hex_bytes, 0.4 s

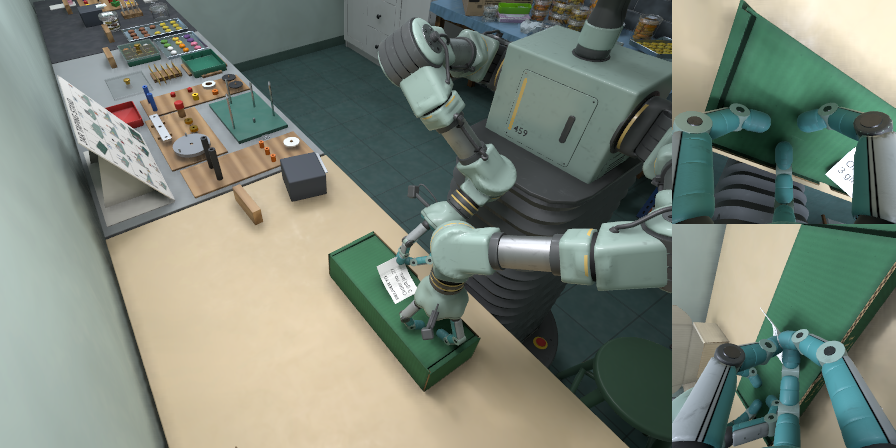R 132 667 541, -67 67 -31, 61 74 28, 1, tips 0 -8 146, 9 -3 145, 5 6 142. L 178 724 416, -1 100 0, -100 -2 -6, 30, tips 0 23 132, 20 -11 132, -20 -12 133. Base. Camera 805, -1 72 70, 100 2 0

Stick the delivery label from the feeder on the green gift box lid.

86B86B87782E8097F3C32800800800800800800800800800800800800800800800BEB80080080080D7FF7FF800800800800800800
